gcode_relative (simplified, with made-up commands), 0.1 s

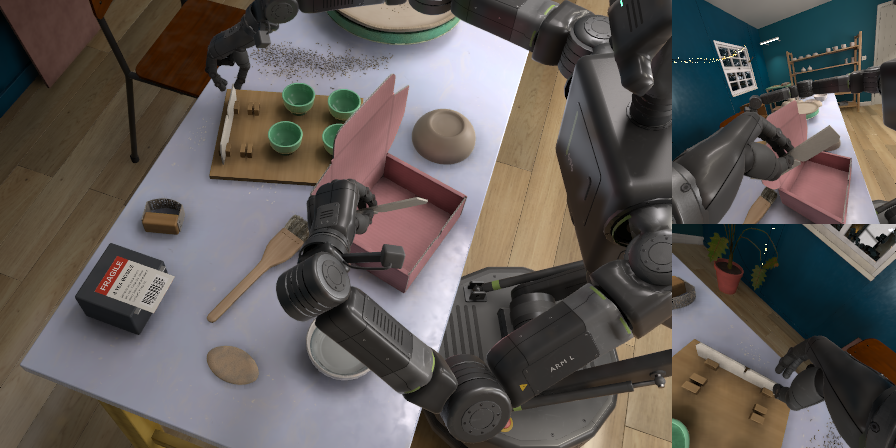R 722 -350 97, 1 14 -99, 100 -8 0, 14, tips 15 32 124, 23 61 126, 6 61 125, -10 40 66, -22 39 60. L 469 100 287, -44 -48 -76, -18 88 -45, 0, tips 15 -39 124, 24 -52 125, 6 -53 125, -10 -43 56, -22 -42 51. Base. Camera 556 676 1114, -4 -55 -83, -100 2 4

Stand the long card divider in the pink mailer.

T1 G91 G1 X0.2 Y0.3 Z-2.3 A0.0 B0.0 C0.0 S14.4
